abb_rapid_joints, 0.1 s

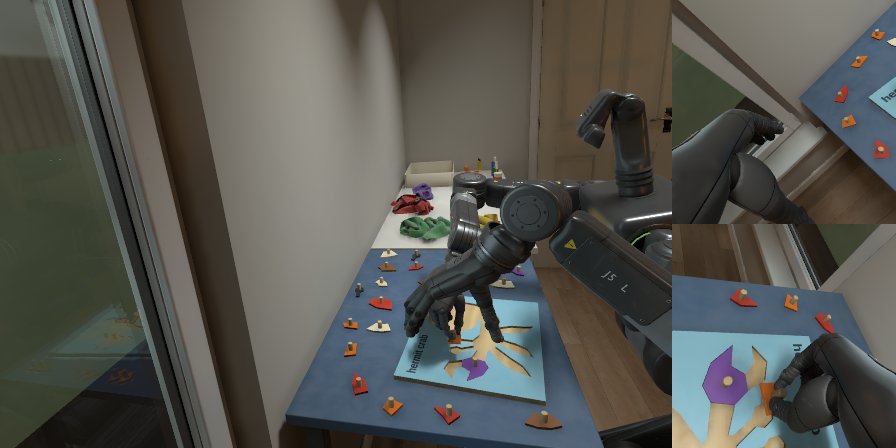R joints 106 12 -97 104 73 -59 52, 431 113 74, -13 -3 -99, 66 74 -11, 1, tips 15 35 124, 18 56 125, 7 45 63, -10 42 57, -22 41 51. L joints 104 87 -56 110 95 -90 13, 420 420 282, 0 0 -100, -98 19 0, 96, tips 15 12 123, 21 -106 124, 4 -106 125, -13 -107 122, -28 -104 102. Torso joints 175. Base. Camera 407 981 639, 29 -91 -30, -96 -27 -11
T_ROB_R: MoveAbsJ [105.7,12.0,-97.2,103.8,73.0,-58.5,51.9], vmax, fine, tool0;
T_ROB_R: g_MoveTo 0.6;
T_ROB_R: Set_thumb [15.1,34.6,123.9];
T_ROB_R: Set_index [17.6,55.7,125.5];
T_ROB_R: Set_middle [6.7,44.7,63.2];
T_ROB_R: Set_ring [-9.6,41.6,56.9];
T_ROB_R: Set_little [-21.7,41.3,51.4];
T_ROB_L: MoveAbsJ [104.2,86.6,-56.0,109.6,95.0,-89.7,13.4], vmax, fine, tool0;
T_ROB_L: g_MoveTo 96.0;
T_ROB_L: Set_thumb [15.1,12.0,123.1];
T_ROB_L: Set_index [21.1,-105.7,124.2];
T_ROB_L: Set_middle [4.0,-106.2,125.3];
T_ROB_L: Set_ring [-12.5,-106.9,121.5];
T_ROB_L: Set_little [-28.1,-104.4,102.2];
Set_torso [174.9];
Set_base [0.0,0.0,0.0];

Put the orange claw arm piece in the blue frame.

T_ROB_R: MoveAbsJ [105.7,12.3,-97.2,111.4,69.4,-62.7,64.9], vmax, fine, tool0;
T_ROB_R: g_MoveTo 0.3;
T_ROB_R: Set_thumb [18.1,48.6,119.9];
T_ROB_R: Set_index [19.1,41.6,119.6];
T_ROB_R: Set_middle [6.7,44.9,63.1];
T_ROB_R: Set_ring [-10.6,42.6,55.9];
T_ROB_R: Set_little [-21.4,41.4,51.2];
T_ROB_L: MoveAbsJ [104.2,86.6,-56.0,109.6,94.9,-89.7,13.4], vmax, fine, tool0;
Set_base [-0.1,-0.2,0.0];
